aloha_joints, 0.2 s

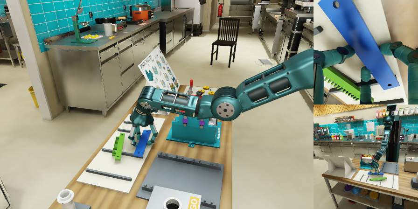R joints -23 47 48 -28 -67 -123, 645 201 25, 3 10 -99, -89 46 2, 43, tips 0 -28 151, 29 17 151, -24 14 151. Torso joints 680. Base. Camera 69 715 603, 60 -65 -47, -74 -67 -3
[-0.401, 0.825, 0.831, -0.487, -1.164, -2.146, 0.29, 0.000, -0.028, 0.151, 0.029, 0.017, 0.151, -0.024, 0.014, 0.151, 0.680, 0.000, 0.000, 0.000]

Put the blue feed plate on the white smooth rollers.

[-0.399, 0.820, 0.859, -0.481, -1.183, -2.158, 0.19, 0.000, -0.023, 0.150, 0.016, 0.009, 0.147, -0.016, 0.009, 0.148, 0.680, 0.000, 0.000, 0.000]
